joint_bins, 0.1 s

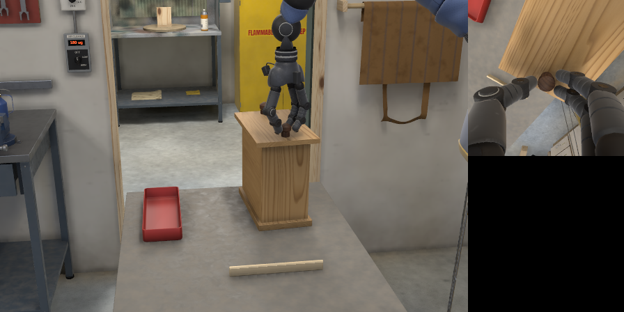R joints 126 28 -121 119 -63 22 -46, 655 -94 309, -1 2 -100, -73 -69 0, 29, tips 0 -26 176, 15 25 178, -15 25 179. Torso joints 793. Base. Camera 668 1509 797, 8 -94 -34, -100 -8 -1

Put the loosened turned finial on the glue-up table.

126 129 131 128 125 128 165 49 128 128 128 128 128 128 128 128 128 128 128 128 128
